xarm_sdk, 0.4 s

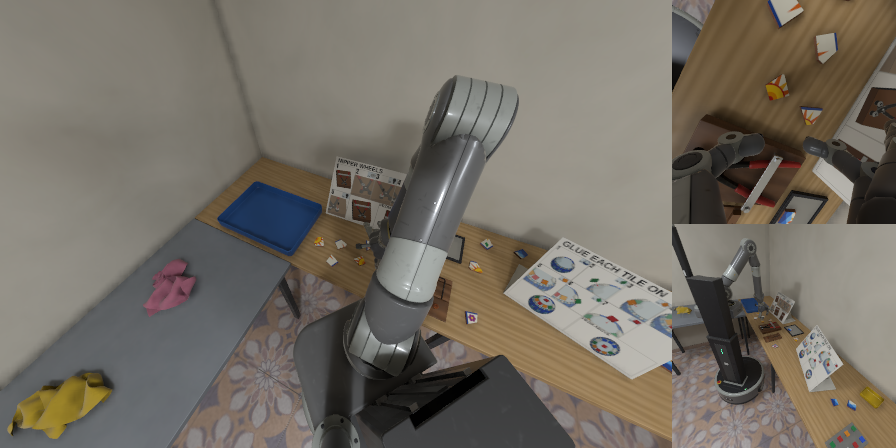R 371 -229 101, 29 -9 -95, 89 -35 30, 46, tips 0 -36 158, 30 124 157, 0 34 161, -30 124 157. Base. Head -25 53. Camera 7 125 923, 55 -26 -79, -42 -91 0
arm.set_servo_cartesian([370.8, -228.7, 101.1, 162.6, -1.1, 69.1])
arm.set_gripper_position(257)
arm.move_thumb(0.0, -35.9, 158.3)
arm.move_index(30.3, 124.4, 156.6)
arm.move_middle(0.0, 33.5, 160.6)
arm.move_ring(-30.3, 124.4, 156.6)
base.move(0.0, 0.0, 0.0)
head.move(-25.0, 52.5)

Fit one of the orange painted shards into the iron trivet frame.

arm.set_servo_cartesian([383.7, -181.6, 70.4, 163.1, -5.4, 74.7])
arm.set_gripper_position(259)
arm.move_thumb(0.0, -35.9, 158.6)
arm.move_index(30.3, 123.9, 157.3)
arm.move_middle(0.0, 32.7, 160.4)
arm.move_ring(-30.3, 123.9, 157.3)
head.move(-24.9, 52.5)
